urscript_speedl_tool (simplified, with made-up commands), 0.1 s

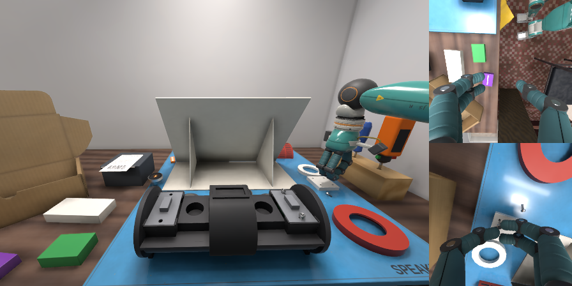R 351 237 379, 0 100 -1, -92 0 -38, 0, tips 0 -10 129, 12 8 131, -12 5 129. L -297 100 112, 0 100 0, 1 0 -100, 53, tips 0 36 146, 12 -35 146, -12 -34 147. Base. Head -9 19. Camera 1084, 0 32 95, 100 0 0

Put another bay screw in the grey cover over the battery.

right: speedl(in_tool([0.098, 0.080, -0.133, -0.03, -0.02, -0.79]), a=5)
right: rq_move(255)
right: set_thumb([0.000, 0.000, 0.000])
right: set_index([0.000, 0.000, 0.000])
right: set_middle([0.000, 0.000, 0.000])
left: speedl(in_tool([0.000, 0.000, 0.000, 0.00, 0.00, 0.00]), a=5)
left: rq_move(147)
left: set_thumb([0.000, 0.000, 0.000])
left: set_index([0.000, 0.000, 0.000])
left: set_middle([0.000, 0.000, 0.000])
set_base([0.000, 0.000, 0.00])
set_head([0.00, 0.00])
